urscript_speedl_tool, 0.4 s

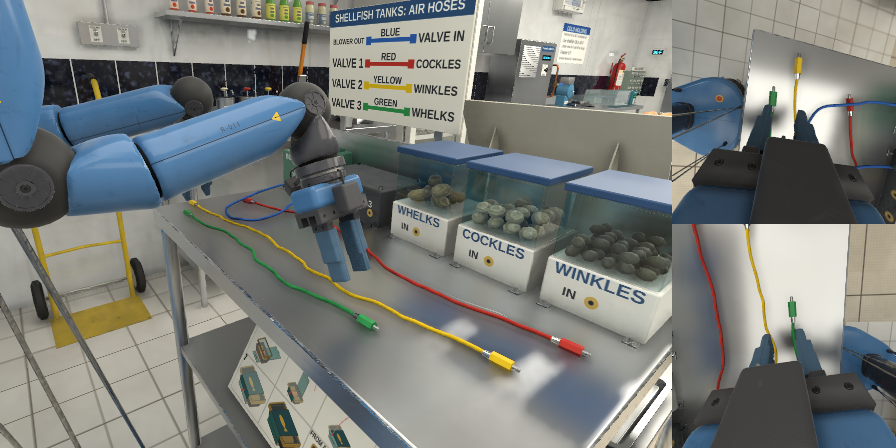R 26 259 513, 31 92 -25, -68 3 -73, 34. L -303 259 871, -18 90 39, 79 -11 61, 34. Base. Camera 324, 1 35 94, 100 -3 0

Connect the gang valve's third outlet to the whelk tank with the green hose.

speedl(in_tool([0.033, 0.028, 0.015, -0.11, 0.01, 0.13]), a=5) # right
rq_move(164) # right
speedl(in_tool([-0.006, -0.023, -0.004, 0.06, 0.02, -0.14]), a=5) # left
rq_move(164) # left
set_base([0.000, 0.000, 0.000])
